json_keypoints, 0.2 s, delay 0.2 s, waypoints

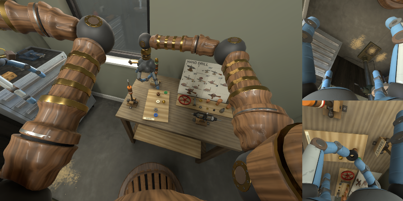R 758 -44 204, 1 0 -100, 59 -81 0, 24, tips 0 -24 163, 128 0 171, 0 20 163, -121 0 176. L 489 532 427, 5 1 -100, -56 -83 -4, 195, tips 0 110 179, 110 0 179, 0 -110 179, -110 0 179. Camera 113 -8 760, 61 -7 -79, -10 -99 0
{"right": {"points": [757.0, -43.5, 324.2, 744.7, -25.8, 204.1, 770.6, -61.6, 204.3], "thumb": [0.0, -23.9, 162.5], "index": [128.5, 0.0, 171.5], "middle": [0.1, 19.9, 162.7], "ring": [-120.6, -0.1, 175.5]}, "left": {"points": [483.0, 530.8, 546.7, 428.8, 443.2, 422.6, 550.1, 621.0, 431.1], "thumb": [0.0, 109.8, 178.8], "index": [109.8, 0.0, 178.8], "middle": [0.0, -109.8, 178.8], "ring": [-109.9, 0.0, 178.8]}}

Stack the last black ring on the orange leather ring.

{"right": {"points": [724.7, 22.4, 381.9, 716.0, 34.1, 261.9, 733.6, 10.4, 261.9], "thumb": [0.0, -18.0, 158.5], "index": [130.2, 0.0, 170.6], "middle": [0.1, 10.9, 156.7], "ring": [-119.6, -0.1, 176.1]}, "left": {"points": [482.9, 530.6, 546.9, 428.9, 443.0, 422.8, 550.2, 620.9, 431.4]}}
